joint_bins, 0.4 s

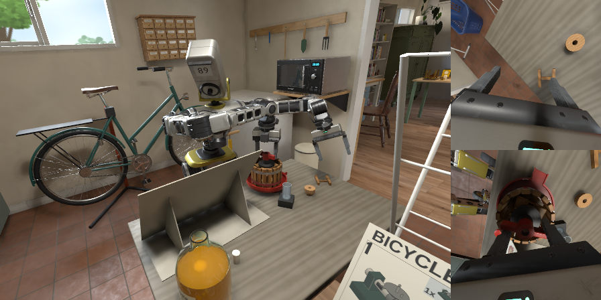R joints 101 -3 -86 92 -79 93 -36, 331 103 155, 0 0 -100, 74 67 0, 65. L joints 92 70 -82 112 -106 86 -13, 477 342 154, 40 12 -91, -73 -56 -39, 100. Torso joints 273. Base. Camera 1083 -423 570, -84 37 -39, 43 90 -6

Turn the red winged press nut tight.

130 128 126 128 130 126 167 149 128 128 128 128 128 128 128 232 128 128 128 128
